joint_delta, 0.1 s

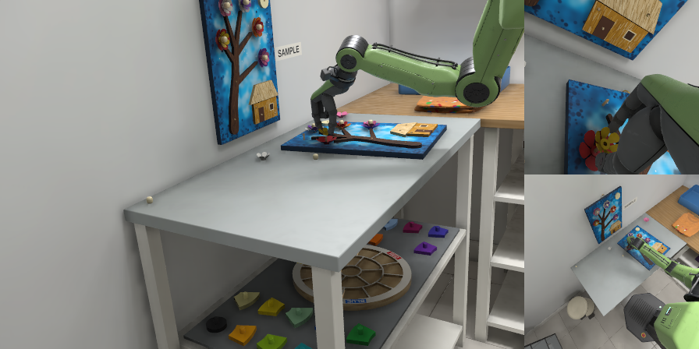R joints 10 24 102 -83 40, 519 -350 59, 0 -2 -100, 79 -61 1, 16, tips 15 25 124, 15 68 126, 6 44 71, -10 41 63. Torso joints 733. Base. Camera 168 898 379, 38 -87 -32, -92 -37 -10

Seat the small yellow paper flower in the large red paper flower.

R497499498507497497t500502500i500497499m500500501r500500500 B500500500
